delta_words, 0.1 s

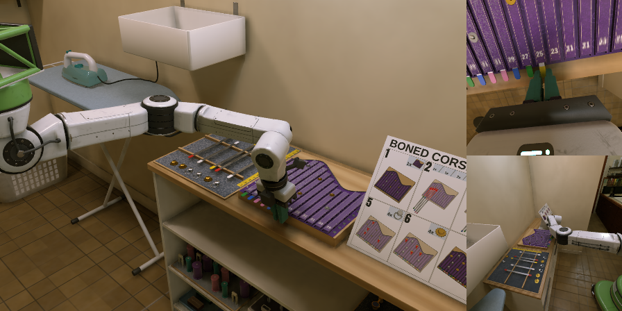R 108 712 949, 16 97 16, 72 0 -69, 10. Base. Camera 752, -1 48 88, 100 3 0

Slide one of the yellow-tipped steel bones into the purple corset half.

R right 4 up 1 away 3 tipaway 0 close 10 B500500500
